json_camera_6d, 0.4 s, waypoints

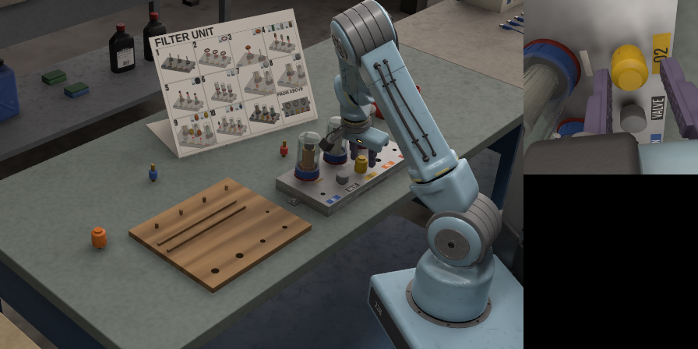R 224 -46 1916, 9 75 66, 77 37 -52, 39. Base. Camera 1918, 4 -84 -55
{"arm": {"position": [0.224, -0.046, 1.916], "rotation": [0.630, -0.553, 0.545, 0.772, 0.368, -0.518], "gripper": 0.039}, "base": [0.000, 0.000, 0.000]}

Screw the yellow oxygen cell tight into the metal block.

{"arm": {"position": [0.218, -0.043, 1.911], "rotation": [0.261, -0.673, 0.692, 0.965, 0.174, -0.195], "gripper": 0.039}, "base": [0.000, 0.000, 0.000]}
